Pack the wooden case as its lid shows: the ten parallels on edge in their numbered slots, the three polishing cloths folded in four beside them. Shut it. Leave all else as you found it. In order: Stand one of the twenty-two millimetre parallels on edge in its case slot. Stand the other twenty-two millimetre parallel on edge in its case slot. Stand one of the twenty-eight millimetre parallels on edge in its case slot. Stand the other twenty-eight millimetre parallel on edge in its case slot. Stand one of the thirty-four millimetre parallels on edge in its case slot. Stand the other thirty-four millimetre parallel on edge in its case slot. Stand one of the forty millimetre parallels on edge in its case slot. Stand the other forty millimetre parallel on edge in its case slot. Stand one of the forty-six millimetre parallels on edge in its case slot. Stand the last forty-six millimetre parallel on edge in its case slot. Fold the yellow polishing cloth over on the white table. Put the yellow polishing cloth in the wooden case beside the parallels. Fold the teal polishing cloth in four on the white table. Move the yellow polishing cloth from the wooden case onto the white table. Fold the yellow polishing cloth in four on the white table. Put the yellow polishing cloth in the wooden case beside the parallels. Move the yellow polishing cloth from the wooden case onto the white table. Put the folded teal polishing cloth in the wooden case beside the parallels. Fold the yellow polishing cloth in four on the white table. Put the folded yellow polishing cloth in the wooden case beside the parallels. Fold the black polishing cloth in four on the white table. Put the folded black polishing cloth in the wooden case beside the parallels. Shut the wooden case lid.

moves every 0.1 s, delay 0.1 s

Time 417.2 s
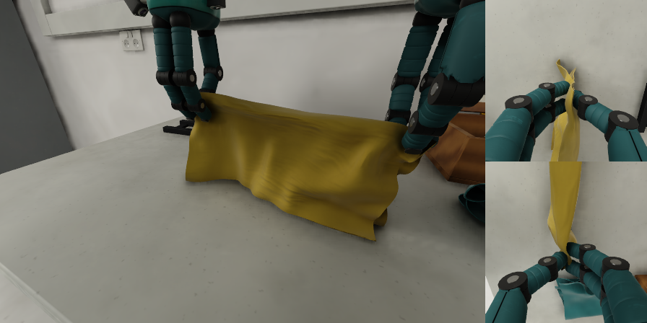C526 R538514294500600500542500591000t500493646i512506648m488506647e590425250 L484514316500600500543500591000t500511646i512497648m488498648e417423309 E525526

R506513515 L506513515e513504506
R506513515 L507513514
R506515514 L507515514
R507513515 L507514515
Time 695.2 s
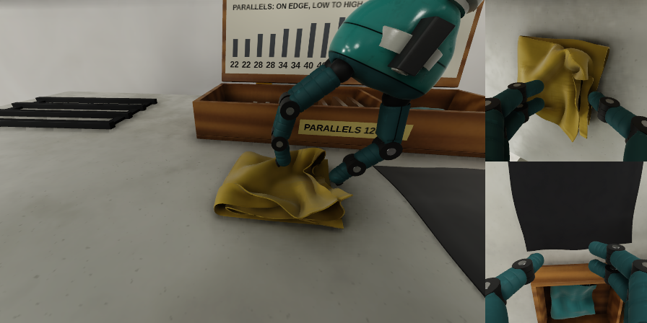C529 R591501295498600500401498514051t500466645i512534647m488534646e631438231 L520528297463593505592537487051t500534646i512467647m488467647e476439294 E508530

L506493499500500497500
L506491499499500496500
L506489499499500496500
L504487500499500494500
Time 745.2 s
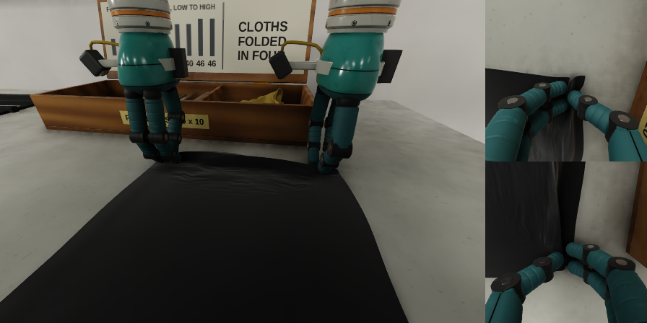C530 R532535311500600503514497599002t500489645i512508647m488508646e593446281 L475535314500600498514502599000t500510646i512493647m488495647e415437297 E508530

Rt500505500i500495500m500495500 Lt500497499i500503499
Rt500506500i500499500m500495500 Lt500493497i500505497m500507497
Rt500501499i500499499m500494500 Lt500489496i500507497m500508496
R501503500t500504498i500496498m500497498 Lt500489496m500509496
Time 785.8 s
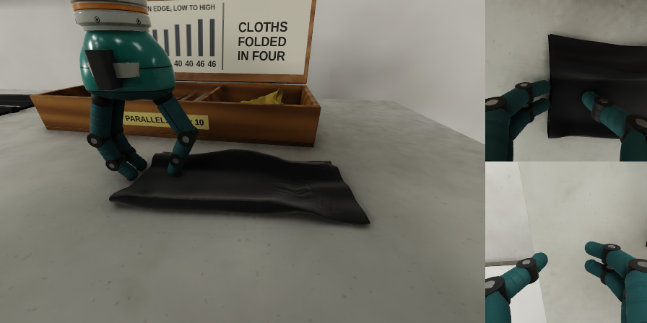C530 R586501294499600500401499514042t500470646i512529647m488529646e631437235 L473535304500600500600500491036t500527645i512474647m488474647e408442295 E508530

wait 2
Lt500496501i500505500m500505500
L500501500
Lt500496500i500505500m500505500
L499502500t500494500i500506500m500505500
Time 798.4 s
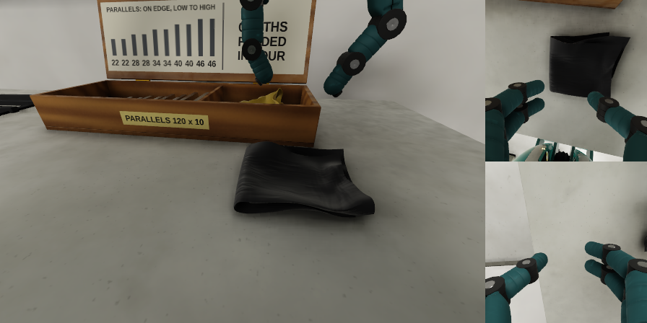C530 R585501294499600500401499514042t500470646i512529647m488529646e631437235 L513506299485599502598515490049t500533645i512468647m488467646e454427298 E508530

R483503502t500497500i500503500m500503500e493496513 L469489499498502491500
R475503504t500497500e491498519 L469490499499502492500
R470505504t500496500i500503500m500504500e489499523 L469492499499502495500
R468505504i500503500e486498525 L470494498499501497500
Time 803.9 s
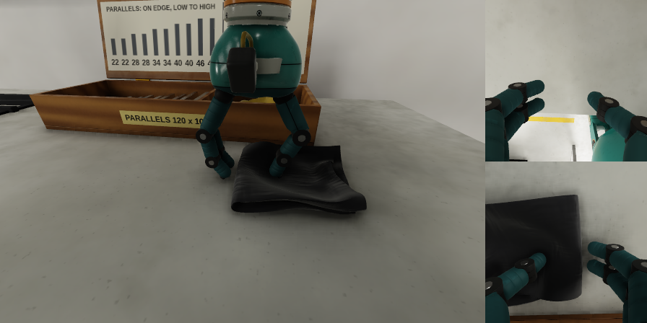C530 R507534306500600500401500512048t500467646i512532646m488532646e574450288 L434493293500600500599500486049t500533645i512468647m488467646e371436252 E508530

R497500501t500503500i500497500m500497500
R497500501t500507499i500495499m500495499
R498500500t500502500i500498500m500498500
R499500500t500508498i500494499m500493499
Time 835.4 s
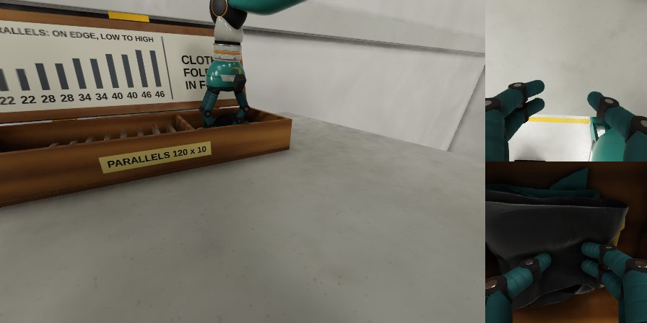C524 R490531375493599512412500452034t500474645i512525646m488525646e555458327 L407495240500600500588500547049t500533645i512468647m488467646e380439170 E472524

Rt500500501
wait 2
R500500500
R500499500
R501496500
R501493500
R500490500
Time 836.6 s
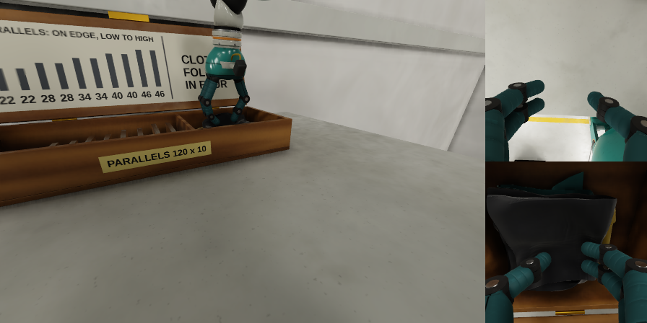C524 R491525374493599512412500452034t500474646i512525646m488525646e555454327 L407495240500600500588500547049t500533645i512468647m488467646e380439170 E472524

R497479493501500501500
R496477488502500501500
R496475485502500501500
R495473485502500501500
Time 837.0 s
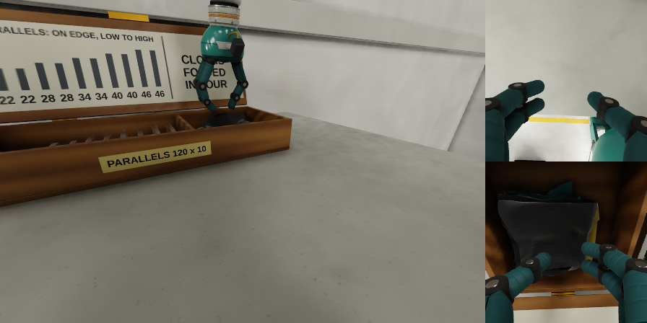C524 R489515370492599515412500452034t500474646i512525646m488525646e558450326 L407495240500600500588500547049t500533645i512468647m488467646e380439170 E472524

R495474485502500501500e504483496
R495478487502500501500
R496483490
R498489493501500500500
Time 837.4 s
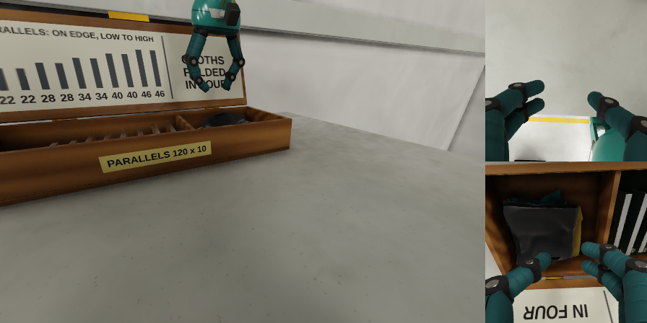C524 R487505365490598518412500452034t500474646i512525646m488525646e560443325 L407495240500600500588500547049t500533645i512468647m488467646e380439170 E472524

R499495497
R499498499
hold
R500500500
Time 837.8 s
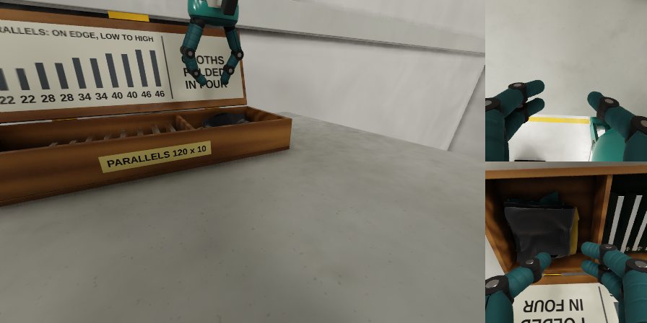C524 R486502363491598518412500452034t500474646i512525646m488525646e560441324 L406495240500600500588500547049t500533645i512468647m488467646e380439170 E472524

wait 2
R500500500500501501500
R499498500500502502500t500499499
R496496500501505503500
R493493500501509504500t500498499i500502500m500502500
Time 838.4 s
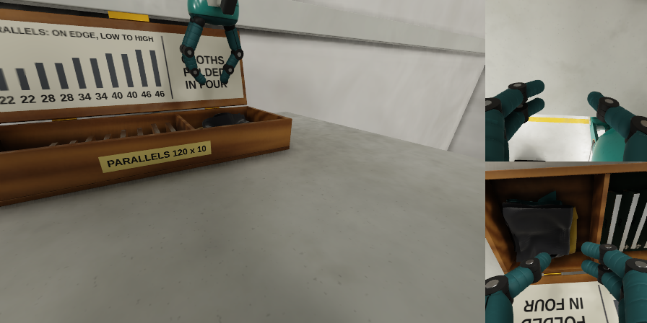C524 R486502363489598519411499454035t500474646i512525646m488525646e561441324 L407495240500600500588500547049t500533645i512468647m488467646e380439170 E472524

R491490499501512505500t500498500
R490489499502513506500t500498500i500503500m500503500
R489489499502514507500
R489489499502514507500t500498500i500503500m500502500
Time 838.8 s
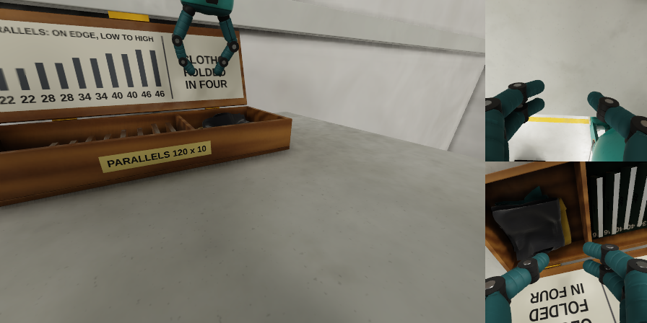C524 R482498363485596524405492471039t500472645i512527646m488528647e560440324 L407495240500600500588500547049t500533645i512468647m488467646e380439170 E472524

R489488499502514507500e497491497
R489488499502515507500t500497500i500502500m500502500
R489488499502515507500m500502500
R489490499502514507500t500497500i500502500m500503500
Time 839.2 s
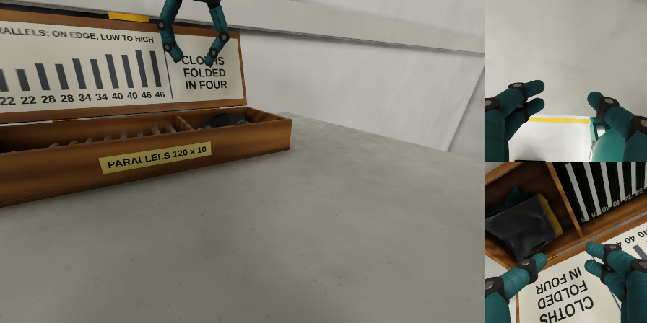C524 R477493363481593531402482493043t500469645i512530646m488529647e559437323 L407495240500600500588500547049t500533645i512468647m488467646e380439170 E472524

R489489499502514507500
R489489499502515507500t500498500i500503500m500503500
R488488500502514508500
R488489500501514508500t500498500i500502500m500502500
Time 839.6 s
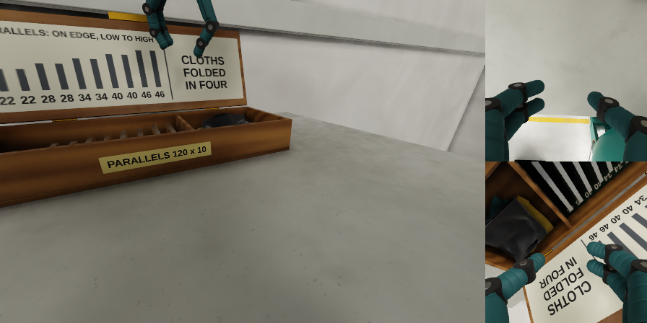C524 R471487363478590538405471514048t500467645i512532646m488532647e557435322 L407495240500600500588500547049t500533645i512468647m488467646e380439170 E472524

R488490502501514509500
R488491503501513510500t500498500i500502500m500502500
R488492503501512510500
R488492504500512510500t500498500i500502500m500502500e496496498
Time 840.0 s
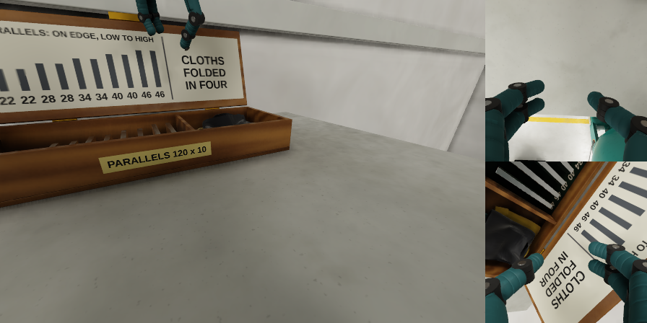C524 R466483364474586545415458531051t500465645i512534646m488534647e554434321 L407495240500600500588500547049t500533645i512468647m488467646e380439170 E472524

R487491504500512511500
R487492504500512511500t500498500i500502500m500502500
R487492504501512511500
R487493504501513510500m500502500
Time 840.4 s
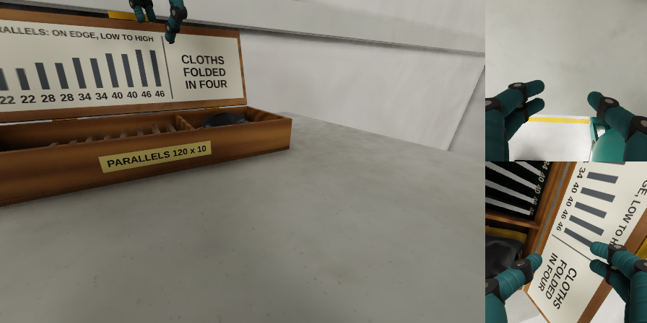C524 R460479366469581550430445546055t500463645i512535646m488535646e551432321 L407495240500600500588500547049t500533645i512468647m488467646e380439170 E472524

R487492504500513510500
R487491504500512511500t500498500i500502500
R487492504501512511500m500501500
R488493505501512510500m500501500
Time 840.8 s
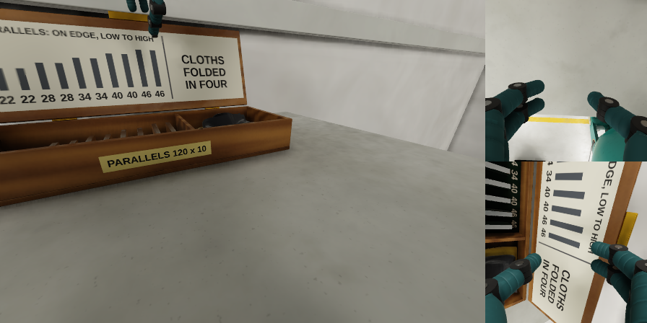C524 R454475368467575557450435557057t500462645i512536646m488537646e547432320 L407495240500600500588500547049t500533645i512468647m488467646e380439170 E472524

R487494507500510508500
R487494509500507506500m500501500
R486496512501504504500e484500497
R486498515
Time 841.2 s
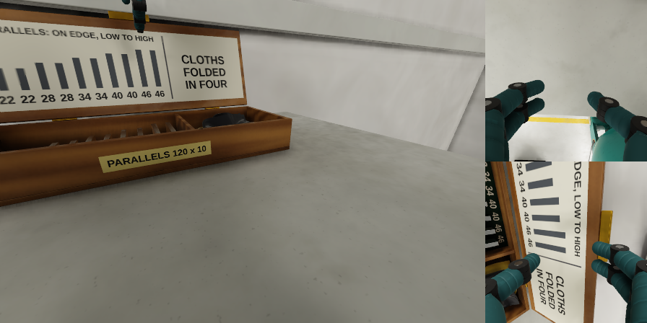C524 R449472371467571562465430562059t500461645i512537646m488537646e542433320 L407495240500600500588500547049t500533645i512468647m488467646e380439170 E472524

R486498515
R487499516500500500500
R488499514
R491499511
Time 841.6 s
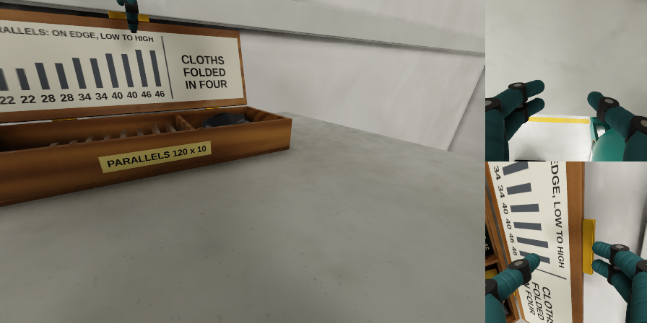C524 R443472378467571562466429562059t500461645i512537646m488538646e534435318 L407495240500600500588500547049t500533645i512468647m488467646e380439170 E472524

R494499507
R497500504
hold
hold
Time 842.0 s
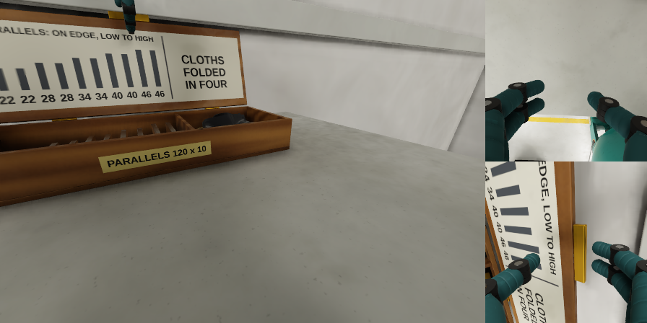C524 R441472381467571562466429562059t500461645i512537646m488538646e529437318 L407495240500600500588500547049t500533645i512468647m488467646e380439170 E472524

hold
E508497
E529488
E552478
E563472
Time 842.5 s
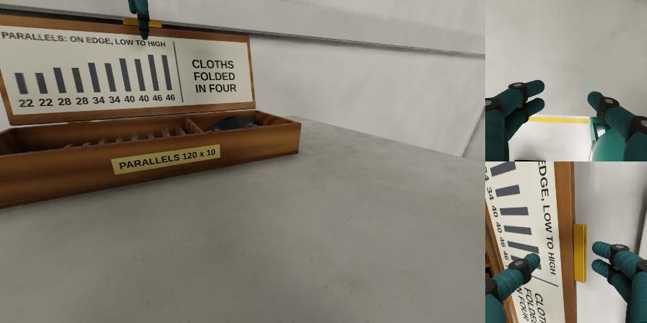C523 R447473382469571564469429563059t500461645i512537646m488538646e533438314 L407496242500600500590500544049t500533645i512468647m488467646e377440174 E476522

E552477
hold
hold
hold
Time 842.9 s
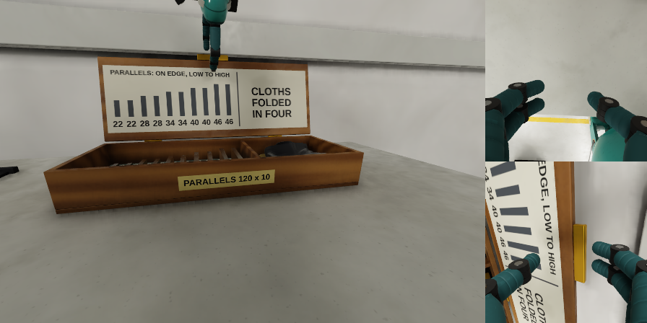C518 R483473394485571569484429569059t500461645i512537646m488538646e552438309 L413496268500600500598500522049t500533645i512468647m488467646e369440207 E488517

hold
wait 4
R500500501
R499501503
R499503505
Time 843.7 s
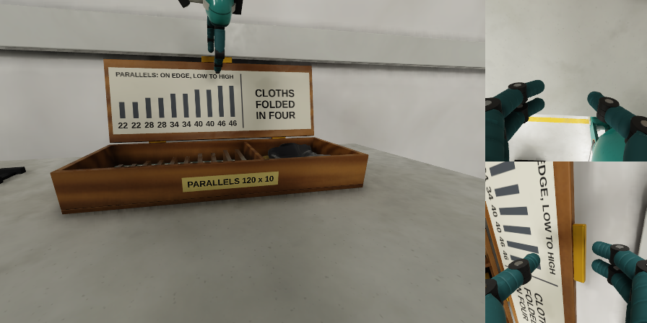C517 R486473395486571569485429569059t500461645i512537646m488538646e553438309 L413496269500600500598500521049t500533645i512468647m488467646e368440209 E488517

R499505506
R500506507t500501500m500499500
R500507506
R500508504
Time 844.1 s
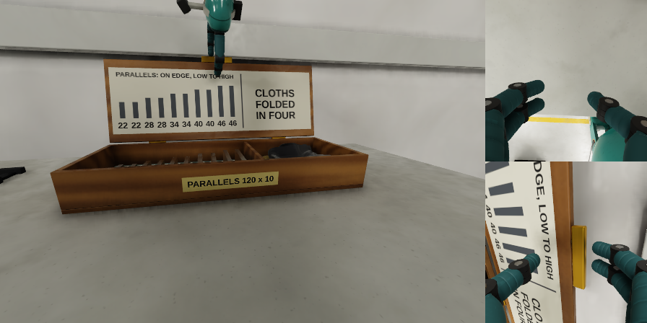C517 R486475398486571569485429569059t500462645i512537646m488537646e551440309 L413496269500600500598500521049t500533645i512468647m488467646e368440209 E488517

R499509501t500505500i500496500m500496500
R500509500t500501500i500498500m500498500
R500508500t500506500i500496500m500495500
R500506500t500499500i500500501m500501500
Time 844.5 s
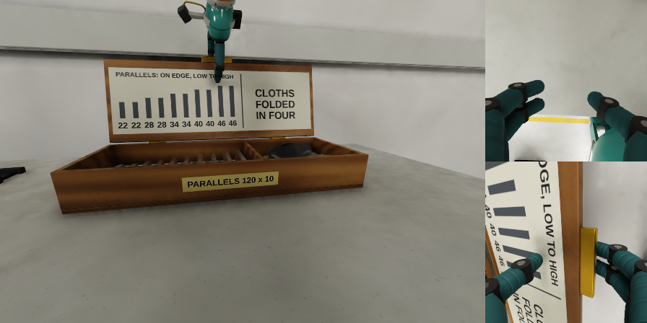C517 R485479398486571569485429569054t500464645i512535646m488535646e551442310 L413496269500600500598500521049t500533645i512468647m488467646e368440209 E488517

R500504500m500501500
hold
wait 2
R500501499t500503500i500497499m500497500
R501501497t500506500i500494499m500495500
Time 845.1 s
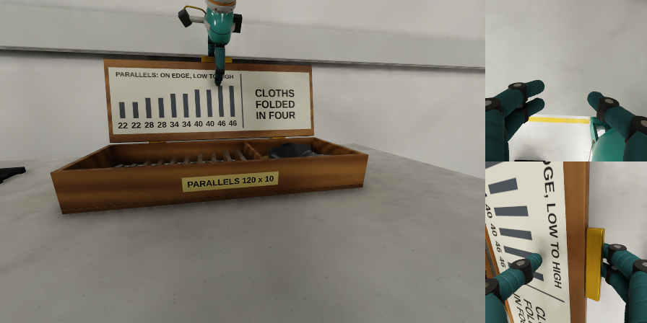C517 R485480398486571569485429569055t500464645i512536647m488535646e551443310 L413496269500600500598500521049t500533645i512468647m488467646e368440209 E488517

R501500496t500503500i500497499m500497500
R501498495t500505499i500495499m500496499
R501497495t500513497i500489498m500489498
R501496495t500517495i500486497m500487497
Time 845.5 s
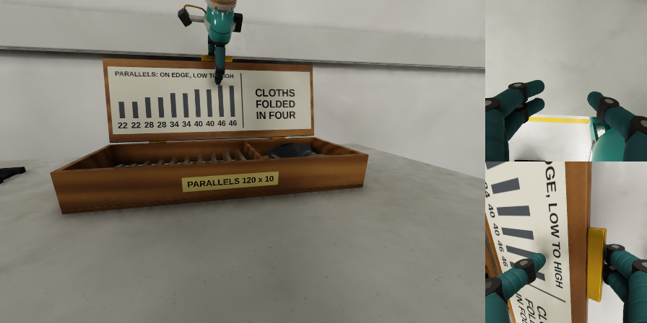C517 R486480397486571569485429569048t500468645i512533646m488532646e553442310 L413497269500600500598500521049t500533645i512468647m488467646e368440209 E488517

R501497495t500522492i500482495m500482495e504494498
R501498494t500511497i500490498m500490498e504493498
R501498494t500487505i500506503m500506503
R501498496t500483506i500509504m500509504
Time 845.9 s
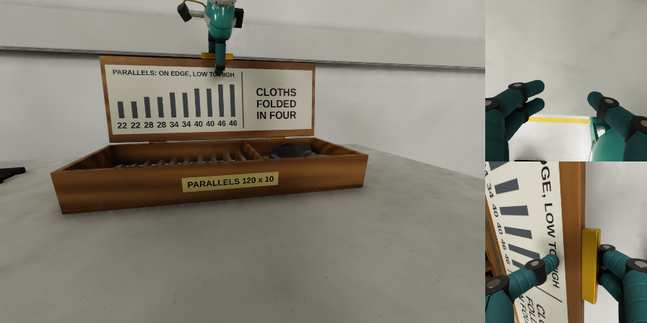C517 R486479394486571569485429569020t500484640i512521644m488521644e554440309 L413497269500600500598500521049t500533645i512468647m488467646e368440209 E488517

Rt500482505i500509503m500510503
Rt500494502i500504501m500504501
Rt500501500i500499500m500500499
Rt500504499i500498499
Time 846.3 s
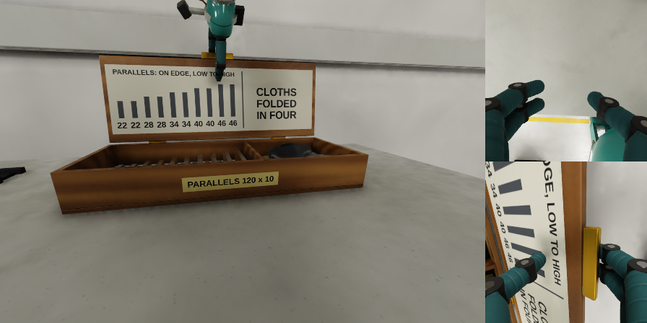C517 R487478393486571569485429569044t500468646i512530647m488529647e555439309 L413497269500600500598500521049t500533645i512468647m488467646e368440209 E488517

R500500499t500502499m500498499
R501499496t500505498i500495498m500496499
R502497494t500511497i500491498m500491498
R502497492t500520494i500485496m500484496
R502497491t500520493i500484496m500484496
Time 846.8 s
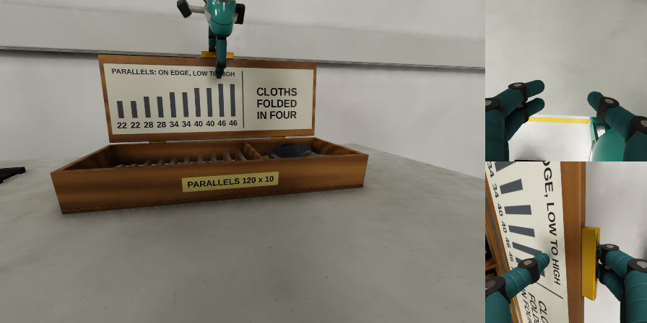C517 R487478392486571569485429569034t500474644i512526646m488526646e556439309 L413497269500600500598500521049t500533645i512468647m488467646e368440209 E488517

R502497490
R502496490t500489505i500505503m500506503
R503497489t500487506i500507503m500508503
R503497487i500506503m500507503
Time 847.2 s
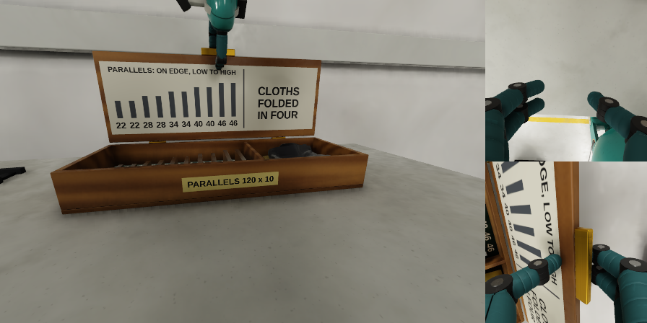C517 R488477388486571569485429569014t500486641i512517645m488517644e560437308 L413497269500600500598500521049t500533645i512468647m488467646e368440209 E488517

R503499486t500496502m500502501
R504499486t500501500
R503499485t500508497i500495498m500495498
R503500485t500513496i500490497m500491497
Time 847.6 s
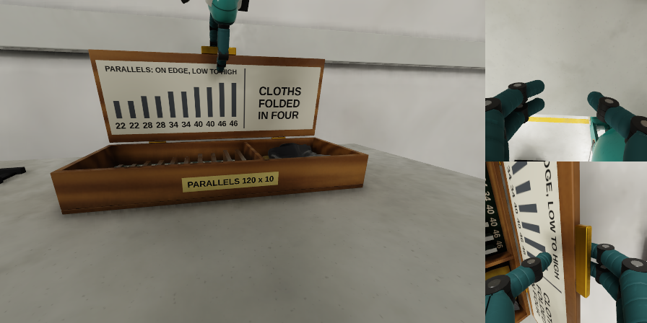C517 R489476382485570570485429569031t500475646i512524648m488523647e564435307 L413497269500600500598500521049t500533645i512468647m488467646e368440209 E488517

R504501484t500518493i500485495m500486495e508494497
R504501483t500515494i500487496m500487496e508492496
R504502483t500511495i500490496m500490497
R504502483t500492504i500505502m500505503
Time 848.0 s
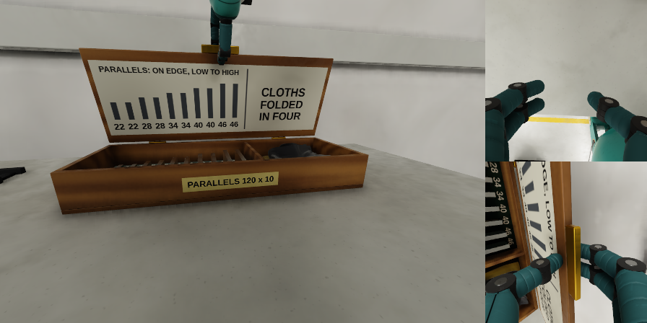C517 R490476375485570569485429569008t500488642i512514644m488513644e568433306 L413497269500600500598500521049t500533645i512468647m488467646e368440209 E488517

R504502483t500490505i500506503m500507504
R505504482
R505507481t500496502i500502501m500502501
R504508482i500499500m500499499
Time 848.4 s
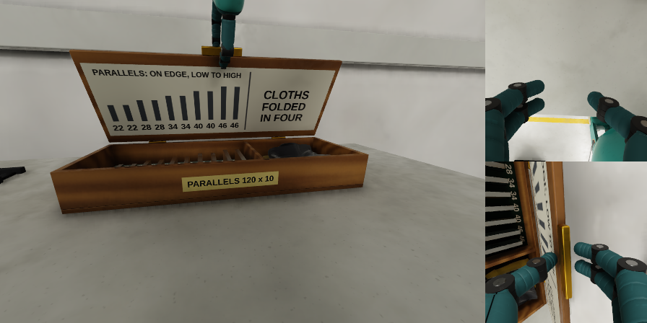C517 R492478367485570570485429569021t500480646i512518647m488518647e572431305 L413496269500600500598500521049t500533645i512468647m488467646e368440209 E488517

R504508483t500502499m500498499
R504509483t500503499
R504509483t500504499e504498498
R503510484t500505499e502497498
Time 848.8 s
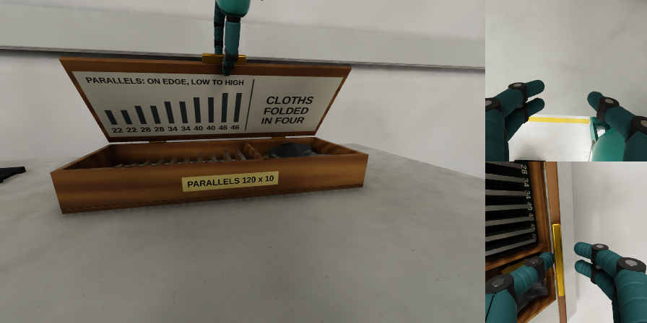C517 R494481359485570570486429569022t500478647i512517647m488517647e575432304 L413496269500600500598500521049t500533645i512468647m488467646e368440209 E488517

R503510484t500505498
R504513484t500505498
R504513485
R504513486
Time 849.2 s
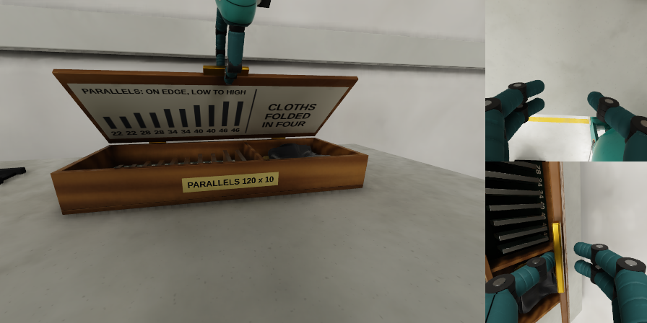C517 R495486352485570569485429569019t500481646i512517647m488517647e577432304 L413497269500600500598500521049t500533645i512468647m488467646e368440209 E488517

R503515487
R502516488t500503499
R502516490
R502516491i500501500
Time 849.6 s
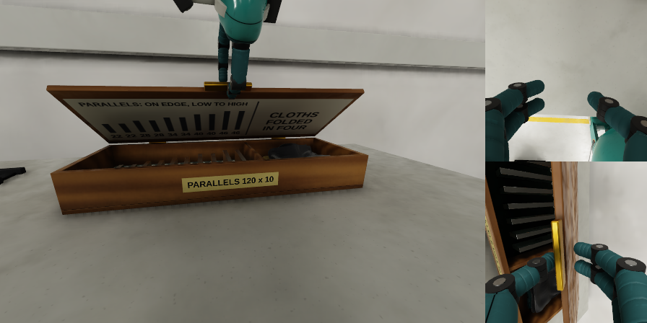C517 R497493346485570569486429569018t500482646i512517647m488517647e577434305 L413497269500600500598500521049t500533645i512468647m488467646e368440209 E488517

R502516492
R502514494t500502499m500501500e497504502
R501513495e498503502
R501513496t500501499e497504502
